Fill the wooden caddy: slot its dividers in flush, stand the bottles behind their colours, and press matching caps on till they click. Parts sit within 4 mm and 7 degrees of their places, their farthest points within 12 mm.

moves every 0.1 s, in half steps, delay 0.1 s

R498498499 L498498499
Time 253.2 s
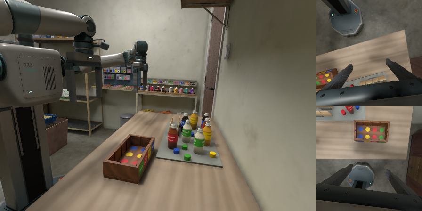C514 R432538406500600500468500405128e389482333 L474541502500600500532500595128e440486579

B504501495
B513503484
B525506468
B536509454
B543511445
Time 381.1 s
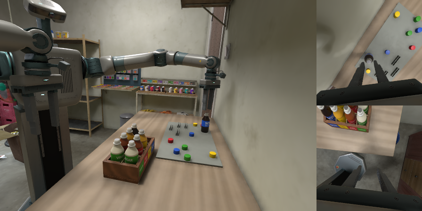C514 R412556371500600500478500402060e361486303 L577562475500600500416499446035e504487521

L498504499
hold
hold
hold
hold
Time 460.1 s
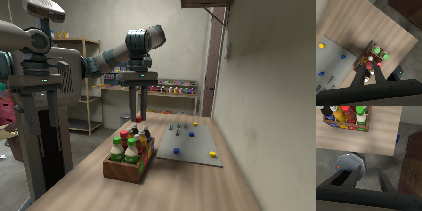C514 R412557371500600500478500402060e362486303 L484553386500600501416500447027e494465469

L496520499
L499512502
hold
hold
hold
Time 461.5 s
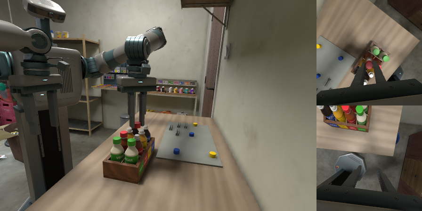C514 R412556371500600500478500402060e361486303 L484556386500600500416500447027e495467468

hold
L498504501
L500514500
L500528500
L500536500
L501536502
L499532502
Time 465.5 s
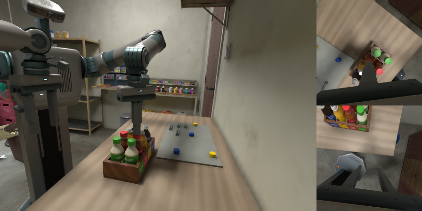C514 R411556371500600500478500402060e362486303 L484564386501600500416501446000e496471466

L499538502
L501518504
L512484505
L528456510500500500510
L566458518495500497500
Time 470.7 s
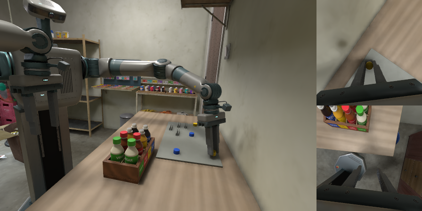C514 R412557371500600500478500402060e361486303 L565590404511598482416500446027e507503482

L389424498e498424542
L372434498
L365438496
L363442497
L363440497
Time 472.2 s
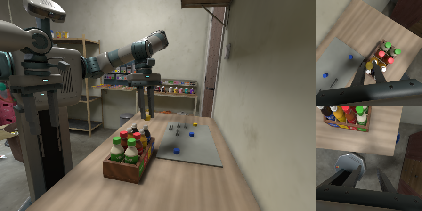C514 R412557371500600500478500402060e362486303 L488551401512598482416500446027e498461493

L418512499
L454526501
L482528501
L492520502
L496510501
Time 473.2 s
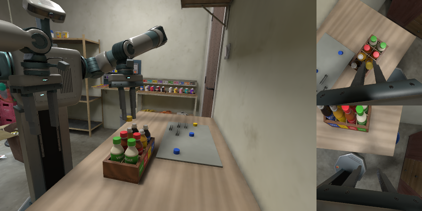C514 R412556371500600500478500402060e361486303 L475555401511598482416500446027e497461487

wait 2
L501506502
L503514503
L503528503e503510489
L502536501e506516486
L501536502
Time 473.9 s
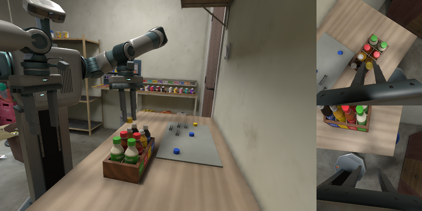C514 R412556371500600500478500402060e361486303 L475558401511598482416500446027e498463487

L498532501
L499528502
L499524502
L499520502
L499518502500498500510
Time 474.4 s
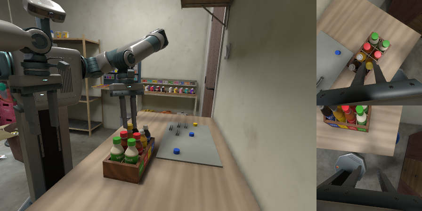C514 R412557371500600500478500402060e362486303 L475564401511598482416500446027e499466485

L498512501500498500509
hold
hold
L499498502
hold
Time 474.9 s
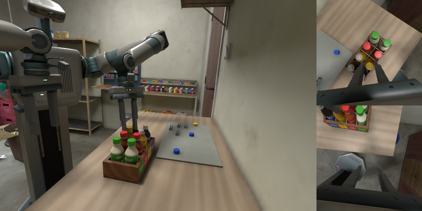C514 R412556371500600500478500402060e362486303 L475567401511598482416500446036e499467484

hold
hold
hold
L501498502
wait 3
L497490503510500505500
L495482506520500511500
L494474508528500517500
L493472506528500519500
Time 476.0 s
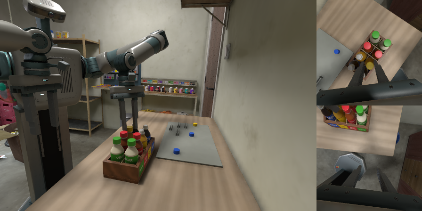C514 R412556371500600500478500402060e362486303 L475565401508599488416500446036e498466482

L493478506521502515500
hold
hold
L499496502502500501464
hold
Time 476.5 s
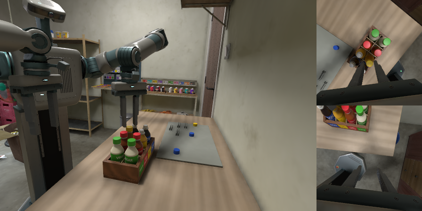C514 R412557371500600500478500402060e362486303 L475562402500600500416500446036e498466479

L498498501
hold
hold
L499504502
L499512502
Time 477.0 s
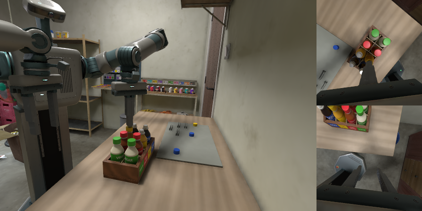C514 R412556371500600500478500402060e362486303 L475562402500600501416500446000e498466479

L499520502
L498524501
L499528502
L499536502e502516487
L501546502500500500500
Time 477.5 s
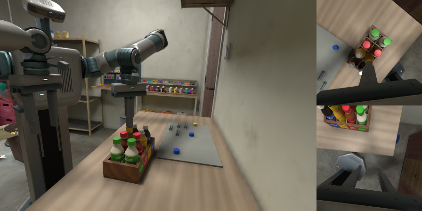C514 R412556371500600500478500402060e362486303 L475564402500600500416500446000e498467478

L501552502
L501552504
hold
hold
L499536504
L502518506
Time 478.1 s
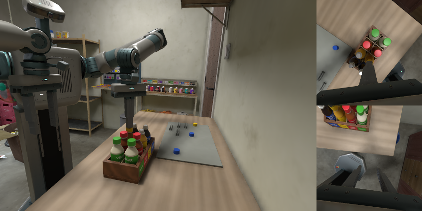C514 R411556371500600500478500402060e362486303 L475564402501600500416501446000e498467478

L508482512
L520452525501500502510
L547450553500500500508
L569464580
L586496602498500499506e519516613
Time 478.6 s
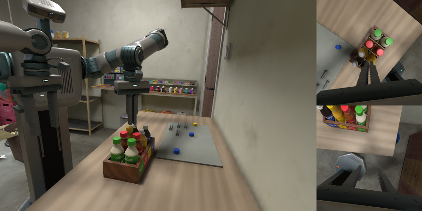C514 R412557370500600500478500402060e361486303 L478560404500600501416500446006e498465483

L599516608500500500511e518528618
L601526610500500500500e515534614
L601528608500500500505e510540612
L601528608e507542607
L599526608502500499505e501542602
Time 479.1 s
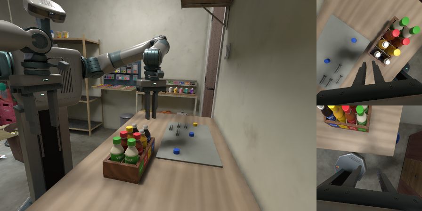C514 R412556371500600500478500402060e361486303 L499562427500600499416499446022e502472512

L601526610e497542597
L601528608501500498505e495542587
L601528608e491538582
L601528608499500498505e490544578
L601528608e491556574
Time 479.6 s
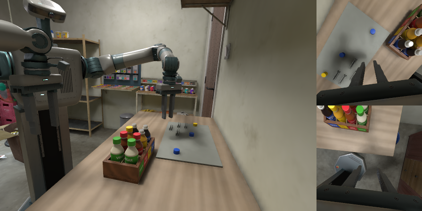C514 R412556371500600500478500402060e361486303 L520568449500600500416500446037e500480531

L599528608502500499503e491560567
L599528610e491548553
L601526608
L601526608
L601526608
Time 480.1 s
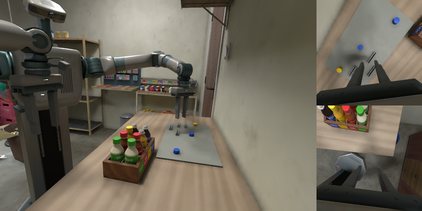C514 R412556371500600500478500402060e361486303 L541574470499600500416499446040e498490543

L600526606
L598528606e498522509
L592536598e503520497
L582546588
L558550562
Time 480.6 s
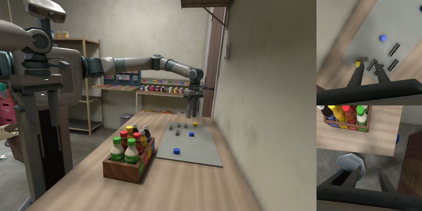C514 R412556371500600500478500402060e361486303 L559579490499600500416499446040e498494546

L534548536
L512534513
L501520504
L498508499499500498500
L498504499
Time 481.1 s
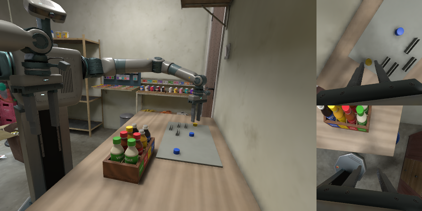C514 R412556371500600500478500402060e361486303 L567588498500600500416500446040e499498544

hold
hold
hold
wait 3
L495496497
hold
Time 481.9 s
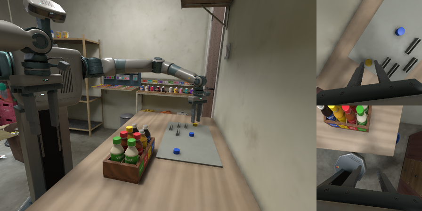C514 R412556371500600500478500402060e361486303 L567589498500600500416500446040e499499544

hold
hold
hold
L499510502
L499522504
L499532504
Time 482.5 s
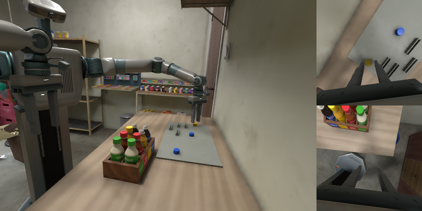C514 R412556371500600500478500402060e361486303 L567590498500600500416500446040e499499544

L501530502
L498522501
hold
hold
L498498501500500500460
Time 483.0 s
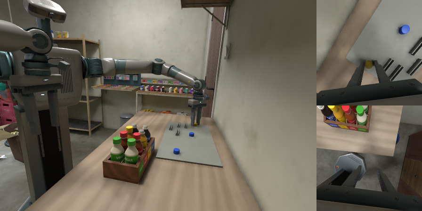C514 R412556371500600500478500402060e361486303 L568595498500600500416500446040e499501543

hold
hold
hold
L496494499
L496482499
L494466495
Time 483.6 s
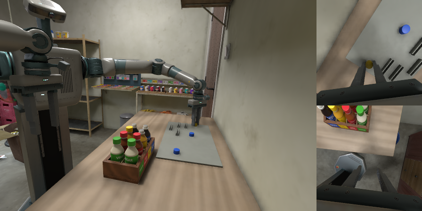C514 R412556371500600500478500402060e361486303 L568595498500600500416500446027e499501543

L481444478
L465428458
L442428432
L426436411e498460492
L415446398
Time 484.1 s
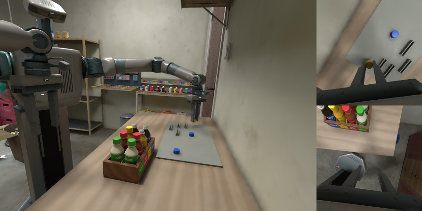C514 R412556371500600500478500402060e361486303 L563585493500600500416500446027e498497545

L410452393
L410454393
L410454393
L410454393e512464450
L410454393
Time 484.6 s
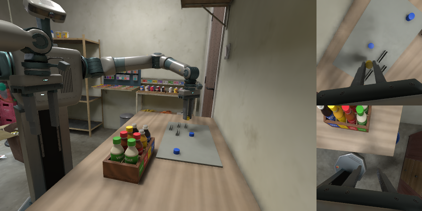C514 R412556371500600500478500402060e362486303 L545575470500600500416500446027e500489539

L410454393
L410454393
L409454391
L410456393e512462419
L409454391e509458412
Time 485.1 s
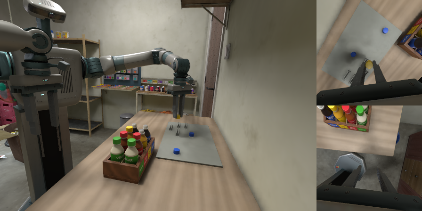C514 R412556371500600500478500402060e362486303 L529567450500600500416500446027e501483529

L410454393e506458408
L410454393e503460405
L410456393e500462400
L412456393e496462395
L412456393
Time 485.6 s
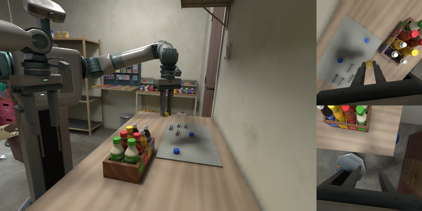C514 R412557371500600500478500402060e362486303 L511558428500600500416500446027e502474511

L412456393
L410458395
L417476402
L424498414
L449522440e489500428
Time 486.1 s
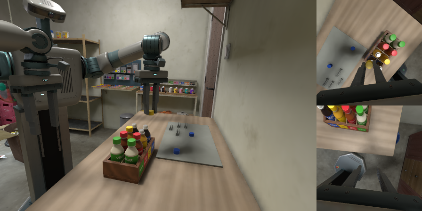C514 R412556371500600500478500402060e362486303 L494550407500600501416500446027e500467490

L471532467e497512455
L488528489e500510479
L496520499e503512491
L499510502e503510495
L499506502
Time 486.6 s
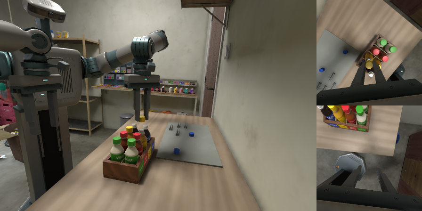C514 R412556371500600500478500402060e362486303 L487555399500600500416500446027e499468481

hold
hold
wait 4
L499500504
hold
hold
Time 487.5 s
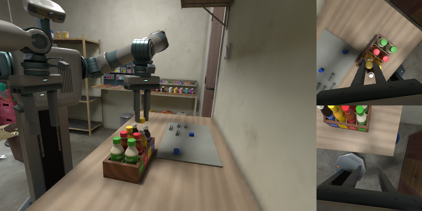C514 R412556371500600500478500402060e361486303 L487556399500600500416500446027e499468481

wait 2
L499506502
L501514502
L501528502
L501536502
L499536502
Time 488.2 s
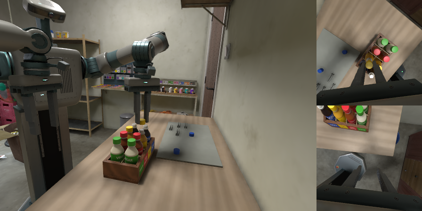C514 R412556371500600500478500402060e361486303 L488559399500600500416500446027e500471481

L499532502
L496526501
L498524501
L498520501
L499518502499500498510
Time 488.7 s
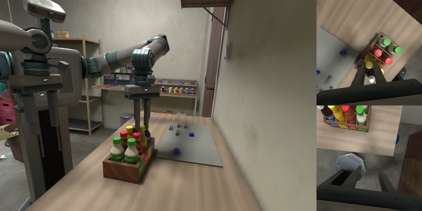C514 R412556371500600500478500402060e361486303 L488565399500600500416500446027e501473480

L499512502500500500509
hold
hold
hold
hold
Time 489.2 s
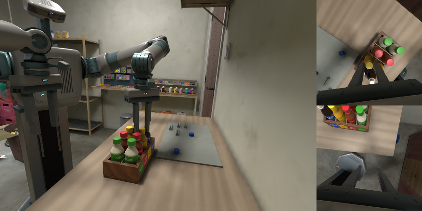C514 R412556371500600500478500402060e361486303 L488568399500600500416500446036e501475480

L499488502
L498478501
L498468501
L498468501
L498476501
L500484500
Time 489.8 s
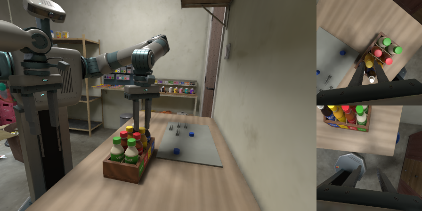C514 R412556371500600500478500402060e361486303 L488564399500600500416500446036e501473480

hold
L499496502499500498464
L499498502
hold
L499498502500500500500
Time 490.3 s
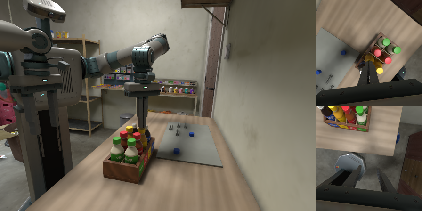C514 R412556371500600500478500402060e361486303 L488562399500600500416500446000e500472480

L499500502
L498506501
L498512501
L498518501
L499522502
L499528502
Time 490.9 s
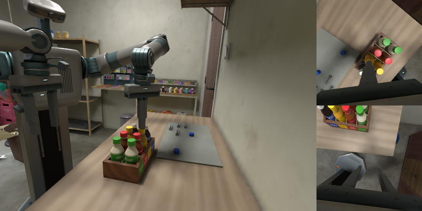C514 R412556371500600500478500402060e361486303 L488563399500600500416500446000e501473480

L499538502e503516491
L499546502
L501552502
L501554502
hold
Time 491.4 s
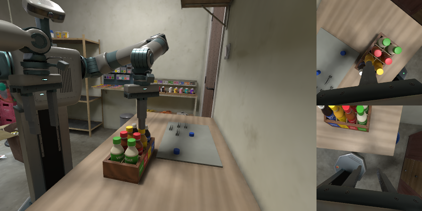C514 R411556371500600500478500402060e362486303 L488564399501600499416501446000e500473480

hold
L499538504
L501518504
L512486507
L529458512500500500521
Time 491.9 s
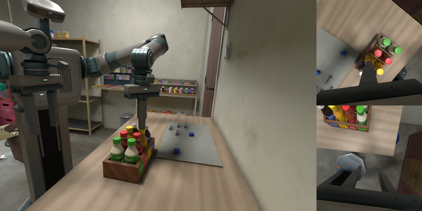C514 R412557371500600500478500402060e361486303 L488564399500600500416500446000e500473479

L565466522
L593490533498500501531
L614528539
L625554540500500500503e521550529
L626568538
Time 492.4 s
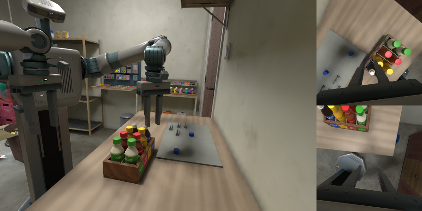C514 R412556371500600500478500402060e361486303 L501562403500600500416500446037e502475486

L617580536
L596594530
L572604525
L544594516
L521572508
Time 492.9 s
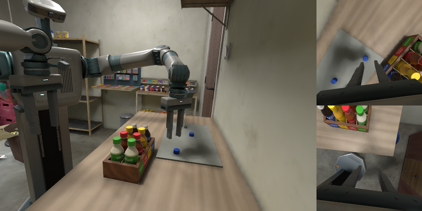C514 R412556371500600500478500402060e361486303 L524581409499600500416500446040e506489489

L507544504
L501524502
L498510501
L498506501
hold
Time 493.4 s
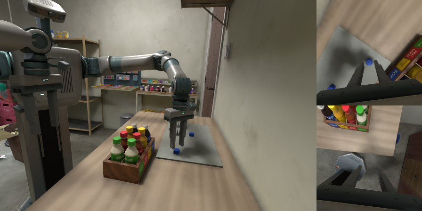C514 R412556371500600500478500402060e361486303 L526588410500600500416500446040e507493489

hold
hold
hold
L500510500
L500524500
L500532500
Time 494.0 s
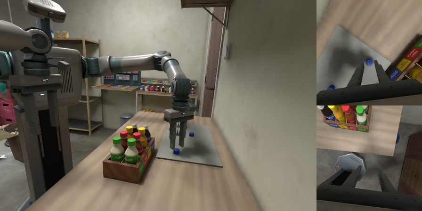C514 R412556371500600500478500402060e361486303 L526590410500600500416500446040e507494488

L500532500
L500522500
hold
hold
L498498501500500500460
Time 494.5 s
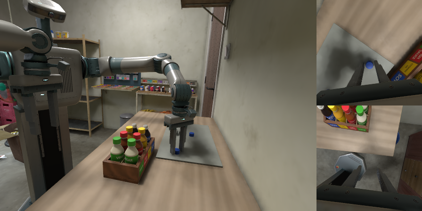C514 R412556371500600500478500402060e361486303 L526595410500600500416500446040e507497487

L498498501
hold
hold
L498496501
L496484501e498492494
L494466502e496476501
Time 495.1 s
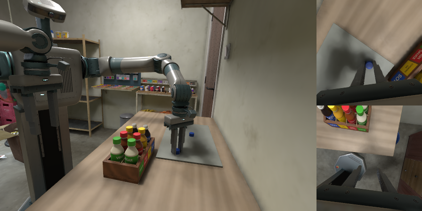C514 R412556371500600500478500402060e361486303 L526595410500600500416500446027e507496487

L486432502
L475404505
L452386506
L428384509
L405394511
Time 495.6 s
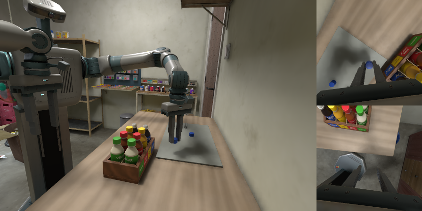C514 R412556371500600500478500402060e361486303 L520577410500600500416500446027e506485491

L391404512
L381414512e482434518
L377416514
L375418514
L375422514
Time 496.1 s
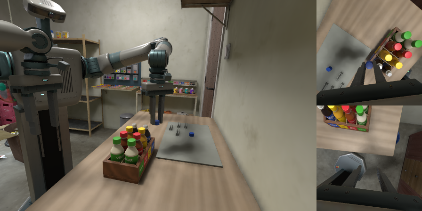C514 R412556371500600500478500402060e361486303 L497559413501600500416501446027e502471495

L379440513
L389462512
L419494509
L454518505
L480526504
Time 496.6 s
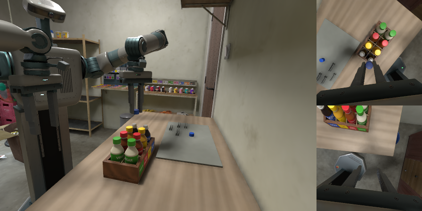C514 R412556371500600500478500402060e361486303 L478553415501600500416501446027e499465494

L492520502e502506493
L498510501
L498504501
hold
hold
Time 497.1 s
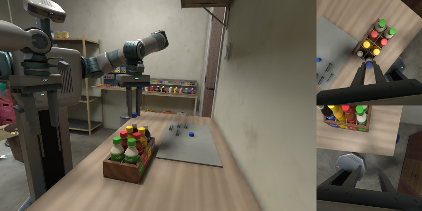C514 R412556371500600500478500402060e362486303 L477556415500600500416500446027e499465493

hold
L501506502
L502516501
L501528502
L501538502
L501538502498500499500
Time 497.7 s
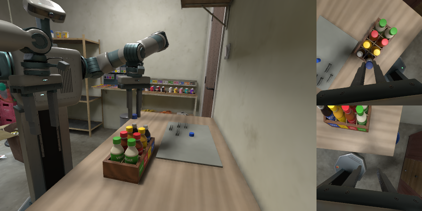C514 R412556371500600500478500402060e361486303 L478558415500600500416500446027e500467493

L499534502
L498526501
L498522501
L498520501
L499518502500500500510
